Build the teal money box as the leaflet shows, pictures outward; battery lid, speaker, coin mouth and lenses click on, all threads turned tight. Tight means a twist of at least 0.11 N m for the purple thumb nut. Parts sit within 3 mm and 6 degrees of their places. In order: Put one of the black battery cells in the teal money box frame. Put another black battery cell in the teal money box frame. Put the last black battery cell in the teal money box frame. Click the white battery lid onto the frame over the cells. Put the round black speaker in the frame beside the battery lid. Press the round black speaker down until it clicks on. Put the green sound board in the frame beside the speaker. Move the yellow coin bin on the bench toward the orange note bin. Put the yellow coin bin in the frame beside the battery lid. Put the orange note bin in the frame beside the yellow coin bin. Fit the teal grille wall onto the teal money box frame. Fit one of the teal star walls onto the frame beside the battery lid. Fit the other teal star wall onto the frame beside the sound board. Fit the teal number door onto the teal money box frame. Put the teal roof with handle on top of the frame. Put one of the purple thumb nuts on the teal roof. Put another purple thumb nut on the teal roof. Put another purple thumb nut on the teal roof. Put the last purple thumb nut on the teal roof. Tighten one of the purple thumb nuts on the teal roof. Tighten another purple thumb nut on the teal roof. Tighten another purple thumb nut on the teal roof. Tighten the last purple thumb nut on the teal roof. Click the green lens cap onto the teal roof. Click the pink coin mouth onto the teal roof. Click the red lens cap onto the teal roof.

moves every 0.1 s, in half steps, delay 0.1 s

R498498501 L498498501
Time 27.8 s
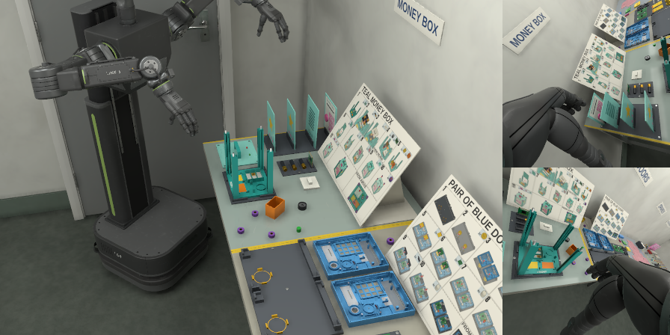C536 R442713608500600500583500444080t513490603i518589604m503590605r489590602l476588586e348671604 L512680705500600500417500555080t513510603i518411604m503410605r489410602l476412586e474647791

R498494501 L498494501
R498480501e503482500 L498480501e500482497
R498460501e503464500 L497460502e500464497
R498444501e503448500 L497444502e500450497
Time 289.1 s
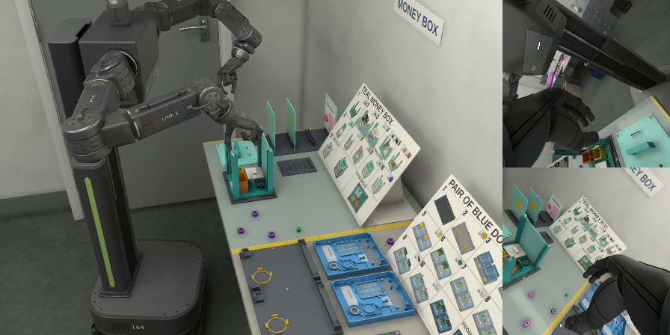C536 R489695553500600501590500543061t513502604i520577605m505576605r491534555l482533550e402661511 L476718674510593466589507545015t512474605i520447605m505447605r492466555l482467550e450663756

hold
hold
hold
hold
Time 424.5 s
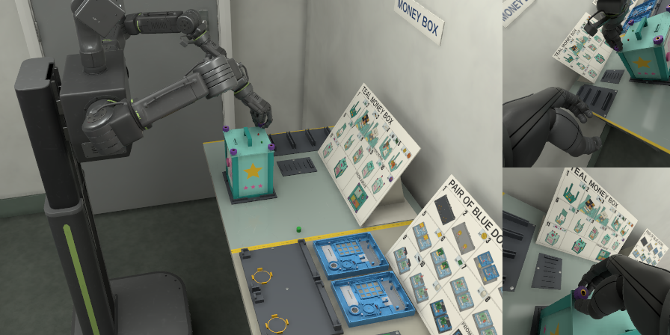C536 R502726631500600501593501462012t512527604i520553604m506551604r492536547l482535542e471653569 L464708691500600500404500529029t513482604i520440605m505440605r492466556l482467550e372675720

hold
hold
hold
hold
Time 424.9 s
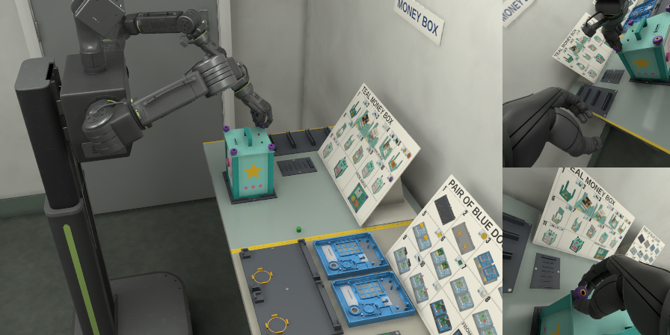C536 R502726631499600501592501461013t512527604i520553605m506551604r492536547l482535542e471653570 L464708691500600500404500529029t513482604i520440605m505440605r492466556l482467550e372675720

hold
Rt504512496i499494498 Lt500501500i500499500m500499500
Rt501505499i499498499m500499500
Rt500499500i500501500m500501500
Rt500499500
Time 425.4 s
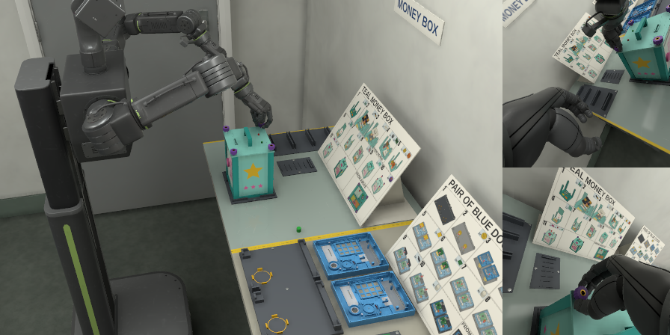C536 R502726631499600501592501461014t512525605i519553604m506551605r492536547l482535542e471653570 L464708691500600500404500529031t513483604i520439605m505439605r492466556l482467550e372675720

Rt500499500i500502500m500503500
Rt501499500i500503500m500503500
Rt501495499i500506500m500506500r500500501l500500501
Rt501494500i500506501m500507501r500498503l500499503
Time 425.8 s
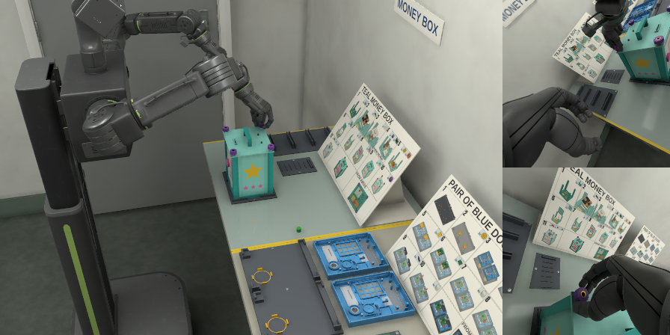C536 R503726631499600501592501461021t511522605i519557604m506554605r492536547l482535543e471653570 L464708691499600500404500529031t513483604i520439605m505439605r492466556l482467550e372675720

Ri500503501r500499503l501497503
Rt501498500r500498505l500499503
R498498497r500499503
R498488497r500500502l500500502
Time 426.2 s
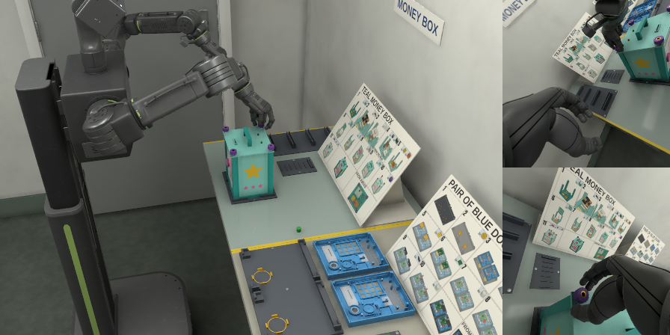C536 R503726631499600501592501461029t513518604i519560605m506560605r492534552l482533546e471653570 L464708691500600500404500529031t513483604i520439605m505439605r492466556l482467550e372675720

R498478497r500500502e494484502
R498472497i500501500e491478501
R498470497m500501500l500500501e491478501 L498500494
R494462487500494500500r500500502l500500501 L502502472500508500500
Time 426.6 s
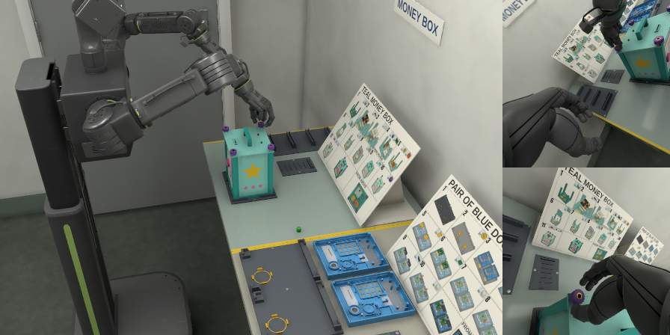C536 R503722631499600501592501461030t513518604i519560605m506560605r492534554l482533548e470650569 L464708691500600500404500529031t513483604i520439605m505439605r492466556l482467550e372675720

R487454478500486500500l500500501 L506508442500520500500
R477460457500474500500l501500501e508468438 L510512410500534500500
R469472441500464500500l501500501e513470420 L514516388500542500500
R462486431500458500500l501500501 L515518375499548498500
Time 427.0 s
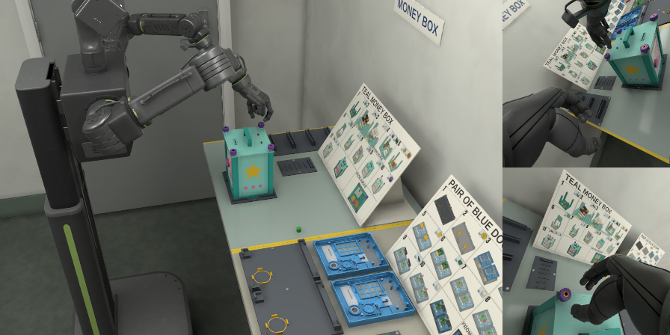C536 R500716626500600501596501473030t513518604i519561605m506561605r492534555l482533549e471644561 L466710679499600500410499544031t513483604i520439605m505439605r492466556l482467550e378674720

R460490428500456500500l500500501 L514518370499550498500e587484495
R458494429498456501500 L514518370499550498500e596484491
R458494429497454500500 L513518372500550500500e603484487
R460494428497454500500 L514520370500550500500e610484479
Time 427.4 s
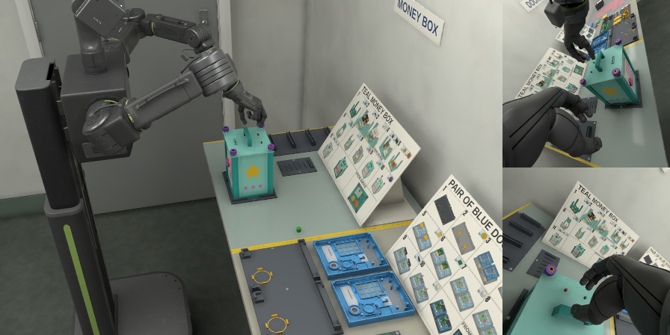C536 R493715614500600501600500498030t513518604i519561605m506561605r492534556l482533550e472640545 L469713658500600500426500567031t513483604i520439605m505439605r492466556l482467550e394671719

R458494427500454500500 L514520370500550500500
R458496427500454500500 L514520370499550498500
R458496427500454500500 L514518373499548498500
R458498427498454501500 L512514392499542498500
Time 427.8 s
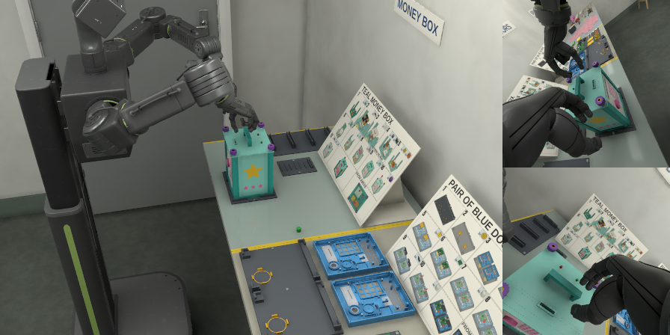C536 R487714602501600501597499525030t513518604i519561605m506561605r492534556l482533550e470639527 L472717637500600501448499586031t513483604i520439605m505439605r492466556l482467550e413670714

R459502431498456501500e475508398 L508512414497532500500
R465516444498466501500e482514422 L505506445497520500500
R476528463500476500500e493520451
R486528480 L499500491
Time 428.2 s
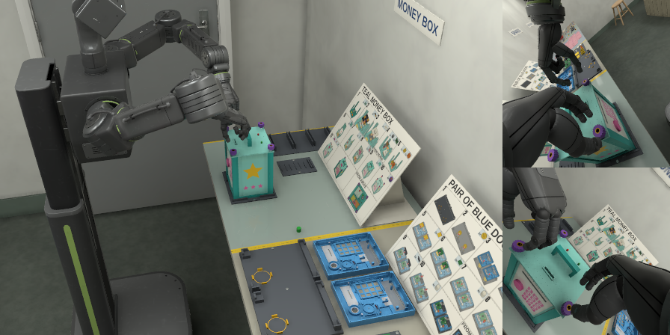C536 R481716593500600500589499545030t513518604i519561605m506561605r492534556l482533550e467641513 L473718625500600500462500592031t513483604i520439605m505439605r492466556l482467550e423671708

hold
R496506498
hold
hold
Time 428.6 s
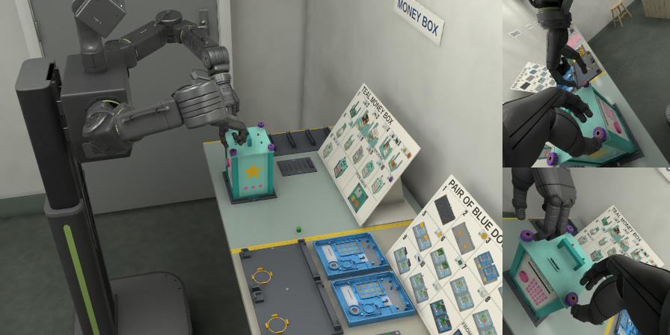C536 R481719592500600500588500547030t513518604i519561605m506561605r492534556l482533550e467642512 L473719625500600500462500592031t513483604i520439605m505439605r492466556l482467550e423671708

R500516500t500501500i500499500m500499500 L500516500502502499500t500498500i500501500m500502500
R501532502498500501500t500504499i500498499m500497499 L502532503t500495499
R501540502t500501500i500499500m500499500 L502540503t500498500m500501500
R500536500 L500536503t500495499i500502500m500502499e503508498
R497524500500496500500 L498524501500498500500t500501500i500501500m499500500e503506498
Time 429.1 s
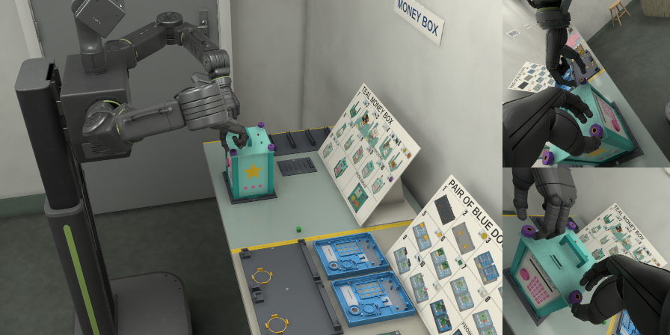C536 R481724592500600499588501547027t513520604i519559605m506559605r492534556l482533550e469646514 L474723626500600500463500593027t513480604i520440605m505440605r492466556l482467550e424673708

R496510498500492500500 L497510500500492500500m500499500e500496500
R497492500502480499500 L496492498500480500500m500499501e499490498
R499480498500462500500 L496480498500462500500i500499500e494482502
R499480498500430500500e478514440 L497480500503428500500e494482499
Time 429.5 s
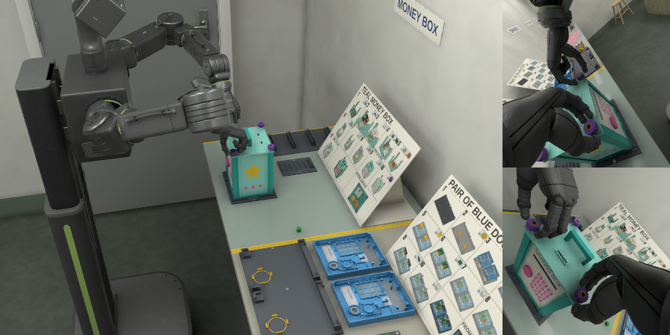C536 R481725592500600500585500553028t513519604i520560605m506560605r492534556l482533550e469646511 L474725626500600500457500590027t513480604i520441605m505440605r492466556l482467550e423671708

R498486497501402502500e477528433 L497488500503398500500e504488495
R498494497501390502500e481520448 L499494498500382500500e521496485
R502496499503392500500e488516469 L502494496498382497500
R504496502504394499500e504550475 L500496497498384497500e554484455
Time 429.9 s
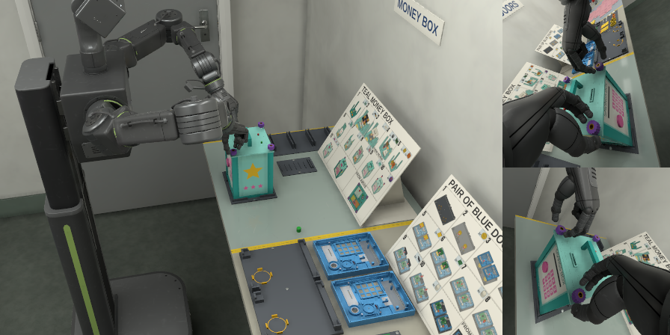C536 R480723591499600497546503589028t513519604i520560605m506560605r492534556l482533550e465649503 L473723626498600502416498554027t513480604i520440605m505440606r492466556l482467550e425670707

R503496505504390499500 L500496497499382496500e576450430
R500500503506390501500 L498500497500384497500e581408407
R497510500506406501500 L499510498502402499500e569394400
R494516499506430501500t500503500i500496500m500496500 L498516501502428499500t500497500i500503500m500505499e549406410
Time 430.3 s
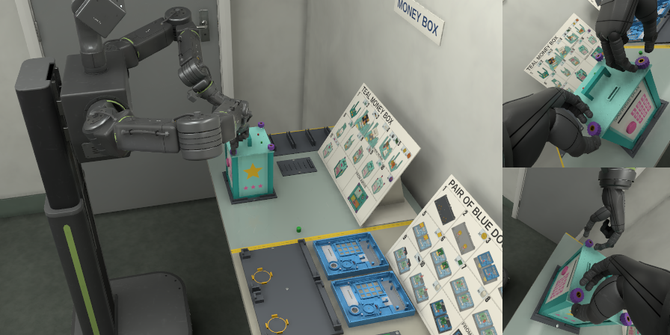C536 R481723592500600498487502599028t513519604i519560605m506560605r492534556l482533550e468661501 L473723625499600499400499491027t513480604i520440605m505440606r492466556l482467550e437659694

R494516499503456500500t500504500i500495500m500494500 L498516504502456499500t500496500i500504500m500506499e529438436
Rt500504500i500495500 L498508504502478499500m500506500e515462458
R497504502500496500500t500504500i500495500m500494500 L498504504502496499500t500497500i500504500m500505500e503472481
R497500502500514500500t500504500i501500500m500499500 L498500501502514499500t500497500i500504500m500504500e493486500
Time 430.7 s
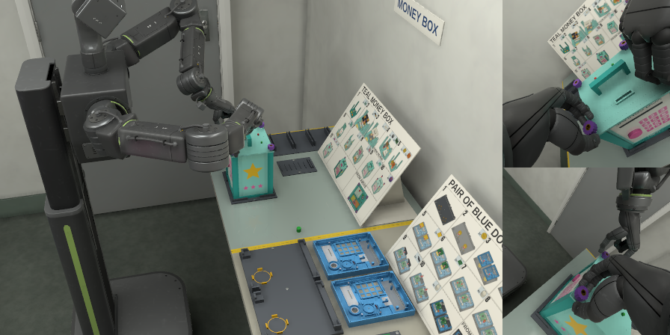C536 R481726592499600500463500593020t513523604i520555606m506555606r492534556l482533550e470664503 L474726626500600500406500467019t513477604i520444605m505446605r492466556l482467550e440650686

R497500500499540498500i500501500 L497500500500540500500i500504500m500505500
R499500498499564498500t500499500i500498499m500498499 L497500500501566502500t500502500i500504500m500501500
R497500500499586498500t500503499i499495499m499495498r500500499 L496498501500588500500i500504500
R496498501500598500500t501508498i499492499m499493498r500500497l500500498e483456490 L496498501500602500500i500505500m500499499
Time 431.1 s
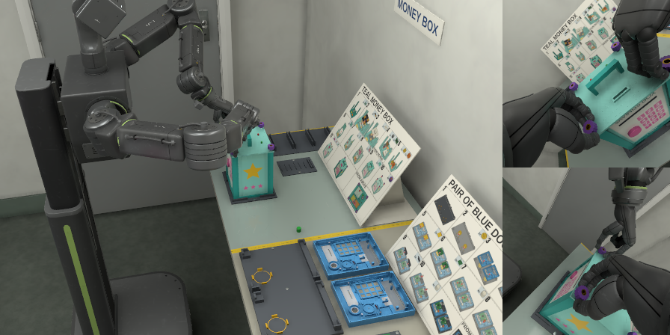C536 R481726592500600499486501599017t513524604i520555605m506553605r492534556l482533550e468659501 L474726626500600501400500490016t513477604i520448605m505448606r492466556l482467550e435650692

R494498499500604500500t501513496i499491498m499492497l501500498e491480494 L496498501498612501500t500495499i500501499m500503499
R496498501502608499500t501513496 L497500500498616501500t500489498i499504498m500506498r500500498l500500498e445510553
R498496501503610498500t502514496i499492497m500493497r500500498l501501498 L497498500497614500500t501484496i498507497m500509497e456526545
R501496502503610498500t502513496r500500498 L500498500496610498500r500500497e475528530
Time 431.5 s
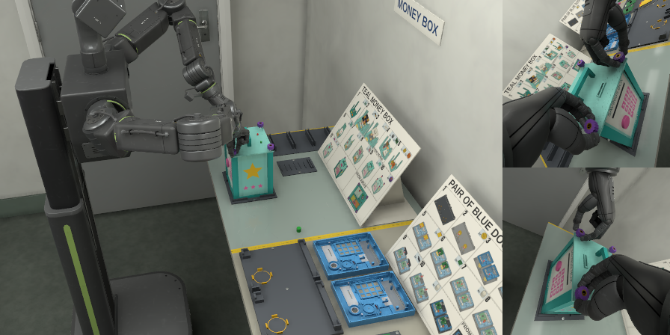C536 R481726591499600498544503590013t512526604i520553605m505551605r492534553l483533548e467657501 L473726626498600502414498551014t513475604i520447605m505449605r492466555l482467549e426652702

R501496502502608496500r500500498l500500498 L501496502496608498500t500488496i499508497l501500498e490548524
R500496503502606496500r500500498l500500498e535486578 L503496500496606498500r500500498
R498496504500600497500e530456599 L499496498496604498500r500500498l501500498
R498496504500592497500r500500498l500500498e520430608 L496496498496598501500i498508498r500500498l500500498
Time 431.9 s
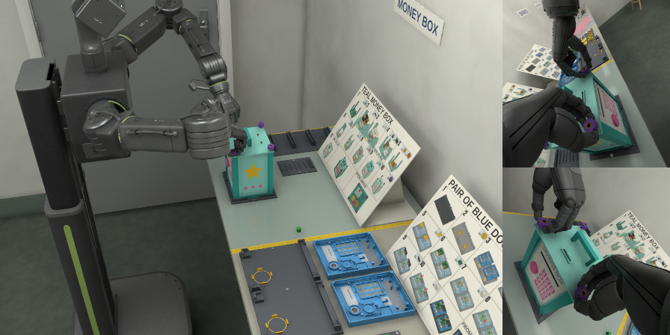C536 R481726592499600499588501548013t512526604i521552605m505550605r492534550l482533545e472656512 L474726626500600502460498592013t513474604i521448605m506449605r492466552l483467547e425660705

R498496501499572498500e507430597 L496496498496576501500
R499496498499550498500e500448570 L496496498496552501500r500500498l500500498
R499498498499528498500t504515495r500501498l500501499 L496498498497528500500
hold
